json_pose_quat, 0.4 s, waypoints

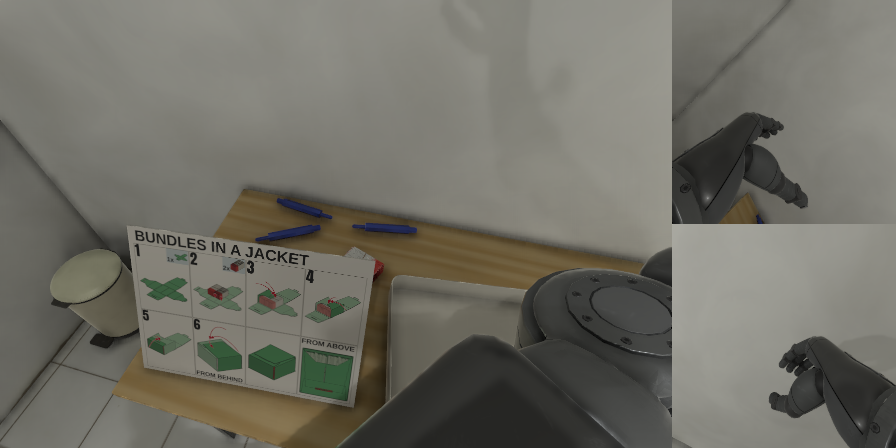R 385 -441 723, 92 37 17, 36 -93 6, 41, tips 15 19 124, 21 75 125, 4 75 125, -12 76 122, -28 77 109. L 608 187 568, 14 -99 1, -99 -14 -5, 96, tips 15 12 123, 21 -106 124, 4 -106 125, -13 -107 122, -28 -104 102. Base. Head -36 48. Camera 76 -39 689, 53 -40 -75, -59 -81 1
{"right": {"position": [0.385, -0.441, 0.723], "rotation": [0.122, -0.630, -0.141, -0.754], "gripper": 0.041, "thumb": [0.015, 0.019, 0.124], "index": [0.021, 0.075, 0.125], "middle": [0.004, 0.075, 0.125], "ring": [-0.012, 0.076, 0.122], "little": [-0.028, 0.077, 0.109]}, "left": {"position": [0.608, 0.187, 0.568], "rotation": [0.454, 0.520, -0.474, 0.547], "gripper": 0.096, "thumb": [0.015, 0.012, 0.123], "index": [0.021, -0.106, 0.124], "middle": [0.004, -0.106, 0.125], "ring": [-0.013, -0.107, 0.122], "little": [-0.028, -0.104, 0.102]}, "base": [0.000, 0.000, 0.000], "head": [-0.628, 0.837]}

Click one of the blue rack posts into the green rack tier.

{"right": {"position": [0.428, -0.437, 0.637], "rotation": [0.105, -0.682, -0.233, -0.685], "gripper": 0.040, "ring": [-0.012, 0.075, 0.122], "little": [-0.028, 0.076, 0.109]}, "left": {"position": [0.609, 0.185, 0.568], "rotation": [0.454, 0.521, -0.474, 0.546]}}
